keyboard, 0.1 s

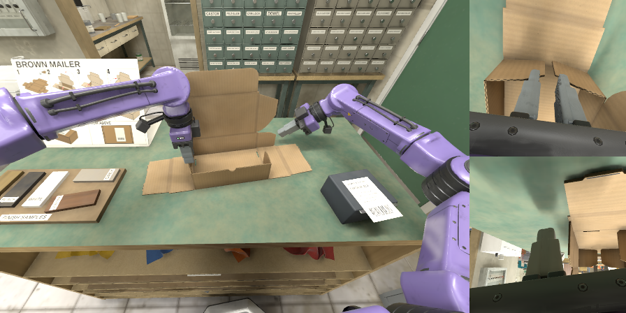R 179 408 538, -72 69 11, 2 17 -99, 0. L -139 377 384, 0 100 1, -17 -1 99, 23. Base. Head -9 45. Camera 453, 0 71 71, 100 0 0

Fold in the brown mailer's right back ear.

R> a7 s7 L> z2
